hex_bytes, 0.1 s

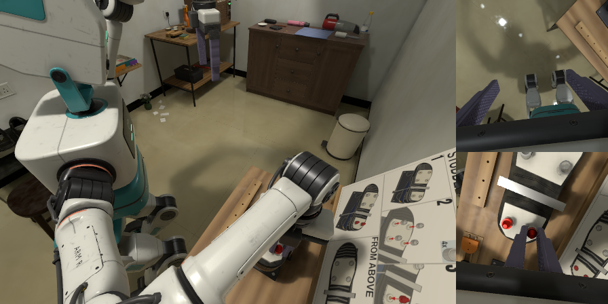R 116 491 187, 0 100 1, 95 0 -31, 18. L -64 273 677, 0 100 0, 36 0 -93, 128. Base. Camera 660, 0 70 72, 100 0 0

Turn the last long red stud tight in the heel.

800800800800800800C7B800800800800800800000800800800
